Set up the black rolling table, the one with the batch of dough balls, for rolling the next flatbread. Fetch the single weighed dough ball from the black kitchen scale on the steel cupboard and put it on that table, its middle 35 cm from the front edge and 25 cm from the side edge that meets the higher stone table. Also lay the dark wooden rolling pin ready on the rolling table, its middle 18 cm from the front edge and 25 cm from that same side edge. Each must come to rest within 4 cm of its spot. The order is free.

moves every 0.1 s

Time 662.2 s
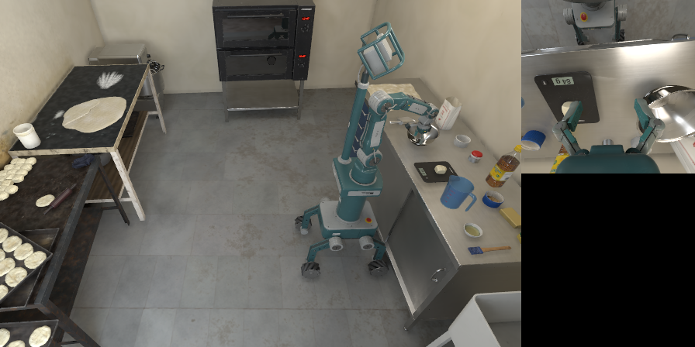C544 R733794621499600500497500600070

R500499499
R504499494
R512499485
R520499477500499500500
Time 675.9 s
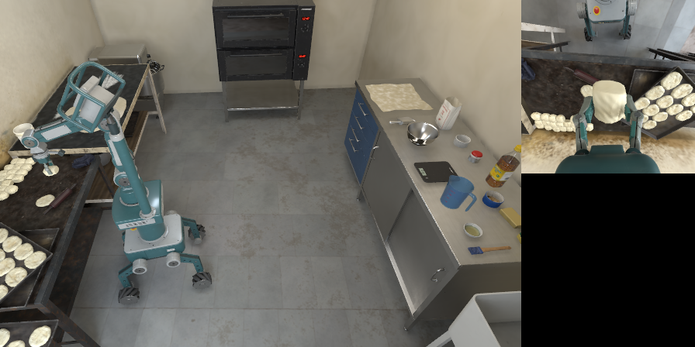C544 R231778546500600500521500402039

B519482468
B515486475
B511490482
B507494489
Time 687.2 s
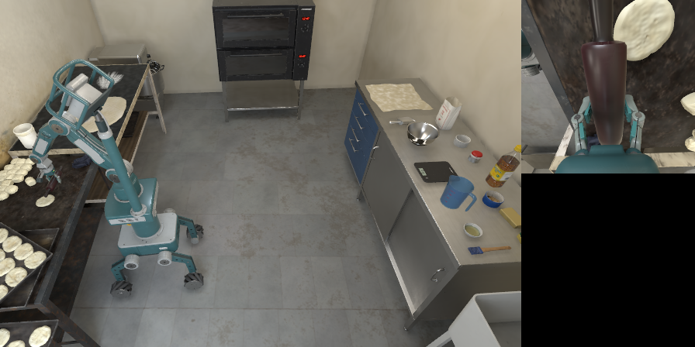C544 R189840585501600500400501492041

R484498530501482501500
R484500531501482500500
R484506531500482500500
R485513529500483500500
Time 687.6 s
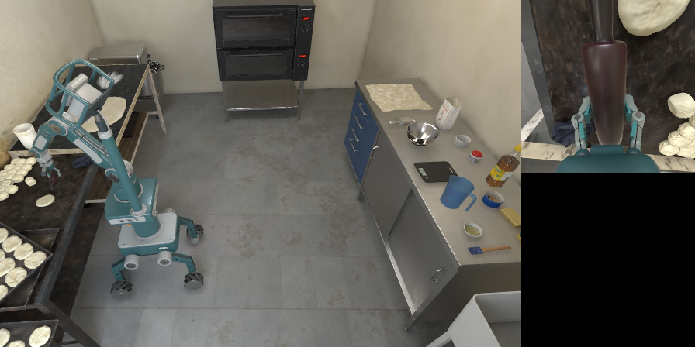C544 R182842598500600500406500465041

R489521521501485501500
R494526512501488501500
R498526505500493500500
R500522502500497500500
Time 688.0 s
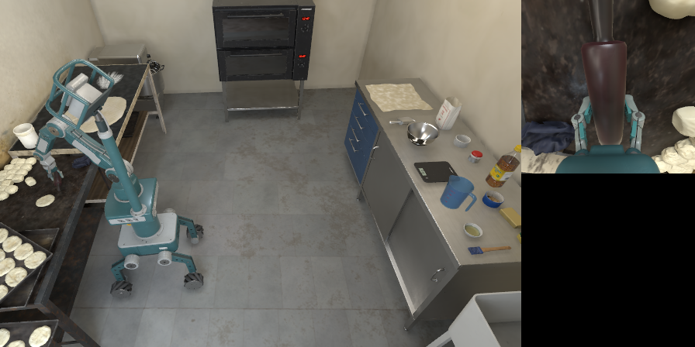C544 R179854603501600500413500452041

R501517500
R501512499
R501505500
R501501500
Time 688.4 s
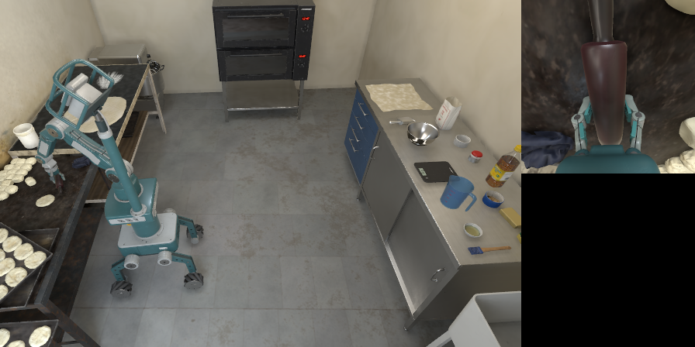C544 R179859603500600500413500451041

hold
hold
R501499500500500500529
hold
hold
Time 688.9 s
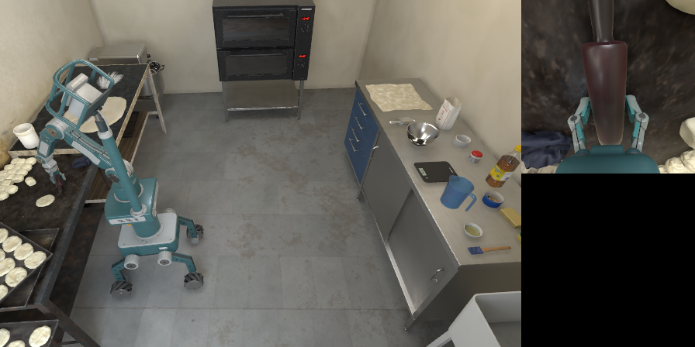C544 R179859603500600500413500451054

hold
hold
hold
R501491500
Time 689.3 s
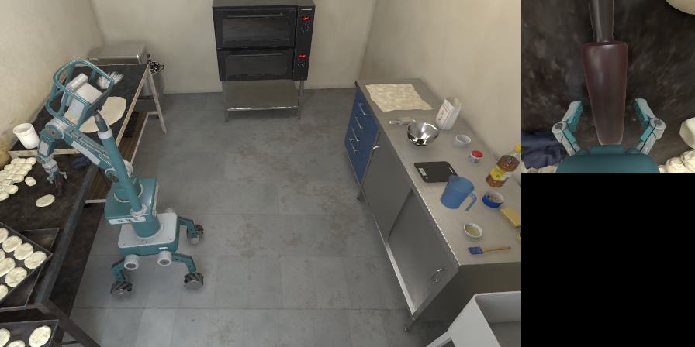C544 R179859603500600500413500451070

R501477500
R503463499
R506454499
R511451498
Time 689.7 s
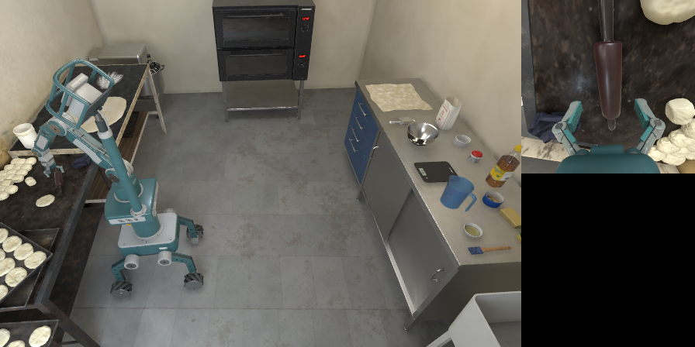C544 R181843603500600500413500451070

R516451497
R520456495
R523462495
R522468495500500500500
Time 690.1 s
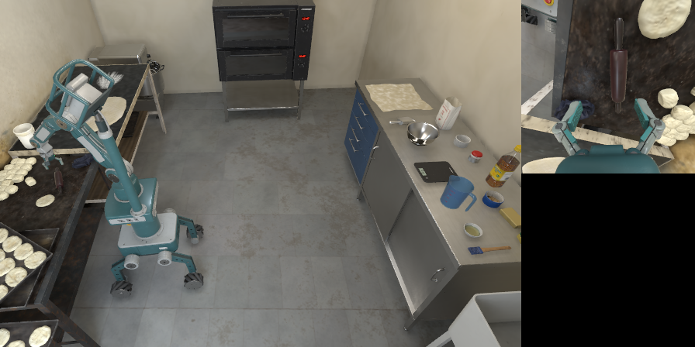C544 R188827601500600500413500451070

R519473496
R514481497
R507491499
hold
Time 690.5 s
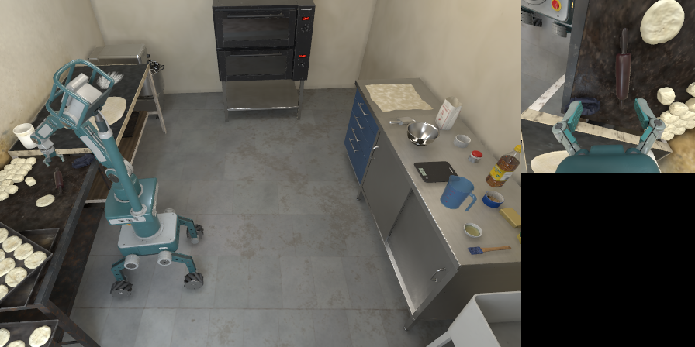C544 R194819600500600500413500451070

hold
hold
hold
hold
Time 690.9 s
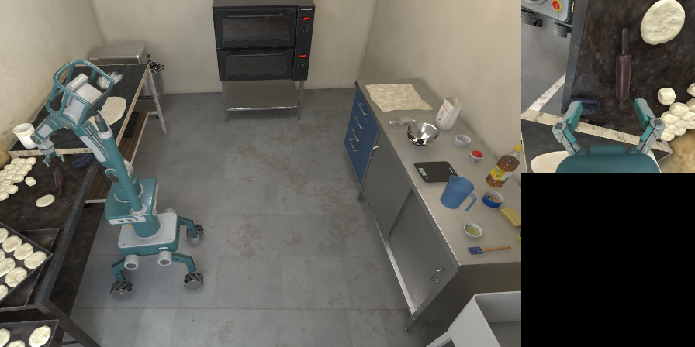C544 R194819600500600500413500451070

hold
hold
hold
hold
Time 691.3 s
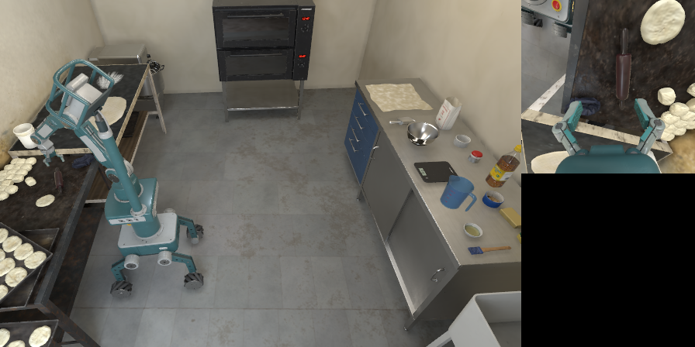C544 R194819600500600500413500451070

done
